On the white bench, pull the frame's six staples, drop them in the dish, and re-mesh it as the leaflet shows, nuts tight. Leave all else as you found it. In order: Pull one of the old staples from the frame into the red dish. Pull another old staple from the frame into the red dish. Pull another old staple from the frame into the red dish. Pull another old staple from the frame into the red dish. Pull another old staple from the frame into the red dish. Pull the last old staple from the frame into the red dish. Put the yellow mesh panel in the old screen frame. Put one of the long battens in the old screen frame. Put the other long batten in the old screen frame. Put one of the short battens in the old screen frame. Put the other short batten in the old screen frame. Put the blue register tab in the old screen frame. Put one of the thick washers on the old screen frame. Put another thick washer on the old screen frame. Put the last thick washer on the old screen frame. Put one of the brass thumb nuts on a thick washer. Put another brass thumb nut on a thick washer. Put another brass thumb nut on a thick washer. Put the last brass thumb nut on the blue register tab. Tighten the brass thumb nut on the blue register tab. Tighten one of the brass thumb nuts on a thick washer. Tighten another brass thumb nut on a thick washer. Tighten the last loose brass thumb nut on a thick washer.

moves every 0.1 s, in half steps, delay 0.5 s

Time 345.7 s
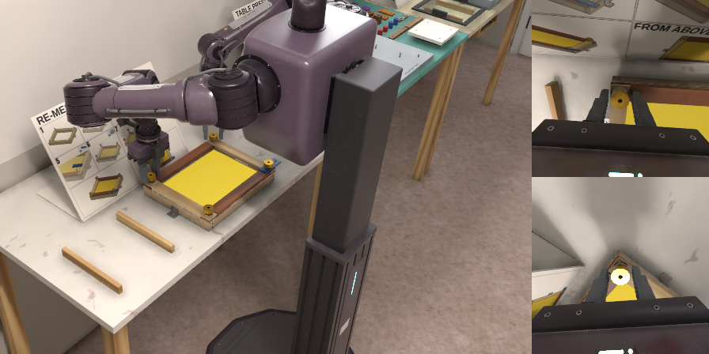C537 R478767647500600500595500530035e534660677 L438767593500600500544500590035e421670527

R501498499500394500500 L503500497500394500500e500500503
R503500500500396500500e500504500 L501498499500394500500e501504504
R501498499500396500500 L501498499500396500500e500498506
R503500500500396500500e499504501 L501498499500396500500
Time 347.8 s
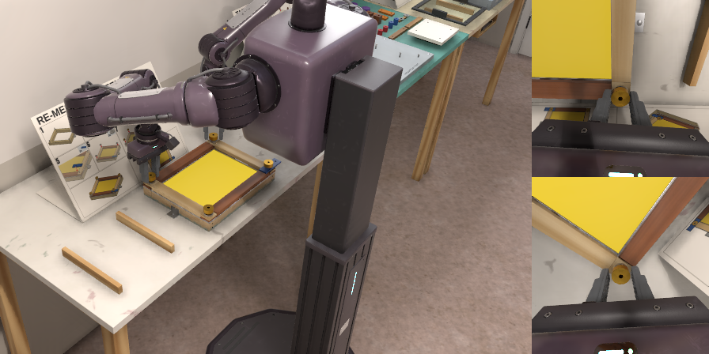C537 R478767647500600500400500494027e530653675 L438767593500600500436500423027e422673526

R503498500500602500500 L501498499500602500500
R503498500500604500500 L501498499500604500500e496472510
R503498500500604500500 L501498499500604500500
R503498500500606500500 L500498497500604500500
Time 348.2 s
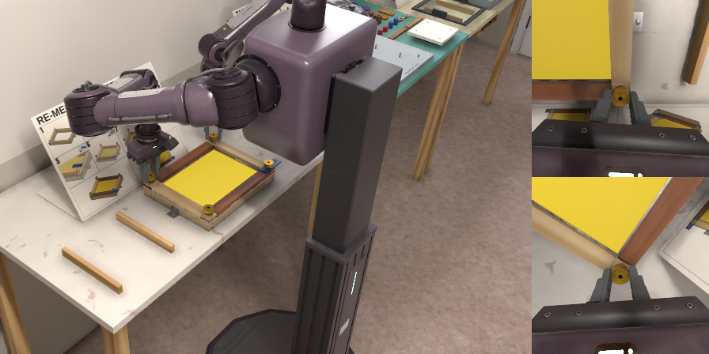C537 R478767647500600500400500509026e531654676 L438768593500600500425500434026e421673527

R503498500500606500500 L500498497500604500500
R503498500500604500500 L499498499500604500500e500474517
R504498499500604500500 L499498499500604500500
R504498499500604500500 L499498499500606500500
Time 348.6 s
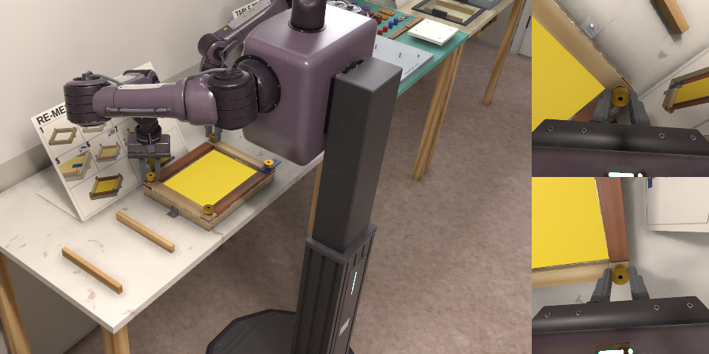C537 R478767647500600500436500577025e534660677 L438768594500600500400500507025e421667529

R504498499500604500500e506516500 L497498500500604500500e503472517
R503498497500604500500 L497498500501604501500
R503498497500604500500 L497498500501604501500
R503498497500606500500 L496498501501604501500
